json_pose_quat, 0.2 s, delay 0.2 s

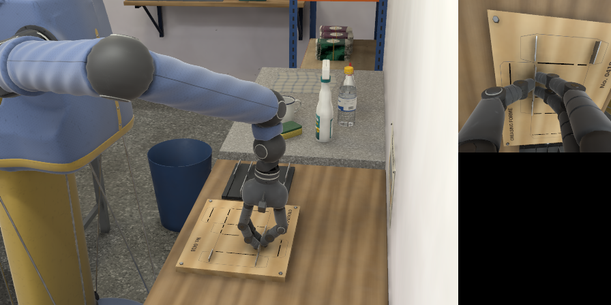R 695 -168 40, -9 -1 -100, -98 -16 9, 0, tips 0 -10 175, 15 8 177, -15 8 177. Base. Camera 1135 -1424 936, -34 83 -44, 93 36 -4
{"arm": {"position": [0.695, -0.168, 0.040], "rotation": [0.034, 0.761, -0.648, -0.033], "gripper": 0.000, "thumb": [0.000, -0.010, 0.175], "index": [0.015, 0.008, 0.177], "middle": [-0.015, 0.008, 0.177]}, "base": [0.000, 0.000, 0.000]}

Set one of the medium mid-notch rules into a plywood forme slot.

{"arm": {"position": [0.695, -0.169, 0.044], "rotation": [0.032, 0.761, -0.648, -0.032], "gripper": 0.002, "thumb": [0.000, -0.014, 0.176], "index": [0.015, 0.013, 0.178], "middle": [-0.015, 0.013, 0.178]}}
